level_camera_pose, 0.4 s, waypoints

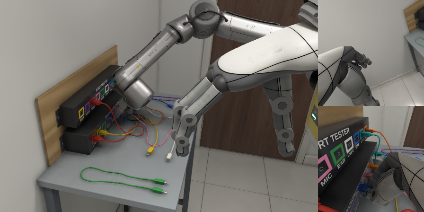R -141 534 957, -54 82 18, 27 -3 96, 2, tips 16 37 134, 17 62 136, 7 48 68, -11 47 60. L 99 189 285, 0 100 0, 100 0 -8, 104, tips 9 10 133, 25 -112 135, 6 -113 135, -11 -113 131. Base. Camera 585, 2 46 89, 100 -4 0
R465633489446582518527497596002t500500500i500500500m500500500r500500500 L525547321500600500600500492104t500500500i500500500m500500500r500500500 B500500500

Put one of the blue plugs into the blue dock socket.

R462634490446582518527497596000t504539479i508459476 L524547321500600500600500491104
